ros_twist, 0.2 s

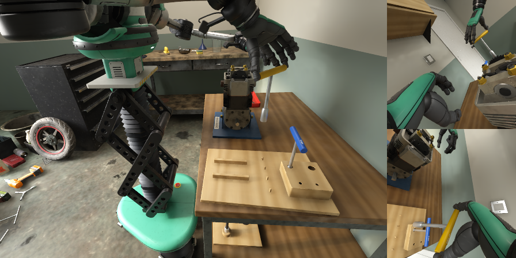R 472 -230 1114, 35 -29 -89, 65 76 1, 96, tips 22 -12 121, 23 116 120, 4 118 125, -15 130 111, -34 116 93. L 550 153 1043, 30 -51 -81, -37 72 -59, 42, tips 15 -18 124, 21 -75 125, 4 -76 125, -9 -41 57, -21 -41 52. Base. Camera 316 -740 1242, -10 85 -51, 100 8 -6

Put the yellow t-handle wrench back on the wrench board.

right_twist: {linear: {x: -0.018, y: 0.067, z: 0.061}, angular: {x: 0.00, y: 0.00, z: -0.07}}
right_gripper: {position: 0.096}
right_thumb: {thumb_x: 0.000, thumb_y: 0.000, thumb_z: 0.000}
right_index: {index_x: 0.000, index_y: 0.000, index_z: 0.000}
right_middle: {middle_x: 0.000, middle_y: 0.000, middle_z: 0.000}
right_ring: {ring_x: 0.000, ring_y: 0.000, ring_z: 0.000}
right_little: {little_x: 0.000, little_y: 0.000, little_z: 0.000}
left_twist: {linear: {x: 0.000, y: 0.000, z: 0.000}, angular: {x: 0.00, y: 0.00, z: 0.00}}
left_gripper: {position: 0.042}
left_thumb: {thumb_x: 0.000, thumb_y: 0.000, thumb_z: 0.000}
left_index: {index_x: 0.000, index_y: 0.000, index_z: 0.000}
left_middle: {middle_x: 0.000, middle_y: 0.000, middle_z: 0.000}
left_ring: {ring_x: 0.000, ring_y: 0.000, ring_z: 0.000}
left_little: {little_x: 0.000, little_y: 0.000, little_z: 0.000}
cmd_vel: {linear: {x: 0.000, y: 0.000}, angular: {z: 0.00}}
